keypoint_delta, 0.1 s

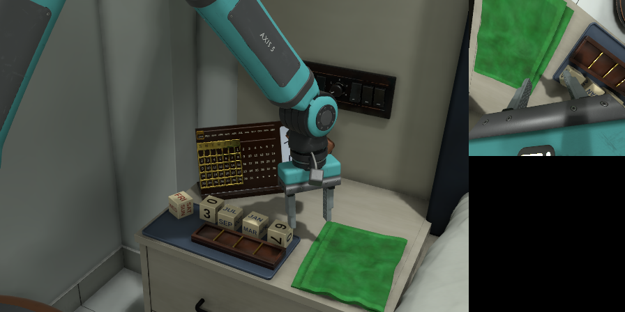R 156 632 935, 8 100 -5, -96 6 -26, 63. Camera 706, 1 47 88, 100 -1 0

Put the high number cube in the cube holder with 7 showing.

R519497495415515537443477501
